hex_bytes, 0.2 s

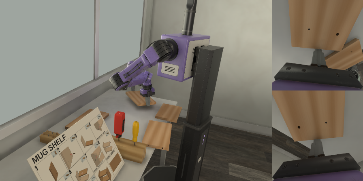R 23 640 1765, 11 99 8, -91 14 -40, 0. L 136 644 1512, 14 99 3, 90 -14 41, 0. Base. Camera 1458, 3 34 94, 100 -7 0

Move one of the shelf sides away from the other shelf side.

800800800800800800FFF800800800800800800FFF806800779
